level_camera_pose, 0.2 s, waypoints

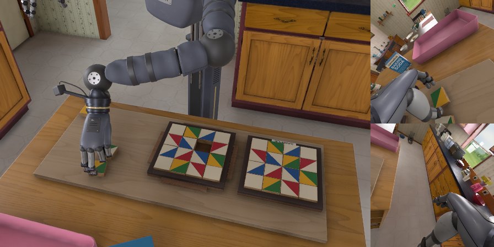R -463 491 1103, 0 100 0, -75 0 -66, 96, tips 15 -12 123, 21 106 124, 4 106 125, -13 107 122, -28 104 102. L -244 696 612, 0 100 0, 6 0 100, 54, tips 15 -12 125, 24 -81 126, 6 -81 126, -10 -40 66, -21 -39 60. Base. Camera 754, 0 68 74, 100 0 0
R384623526500600500425500434096t500500500i500500500m500500500r500500500l500500500 L439674403500600500506500600054t500500500i500500500m500500500r500500500l500500500 B500500500

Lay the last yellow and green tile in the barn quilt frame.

L439675403500600500506500600054
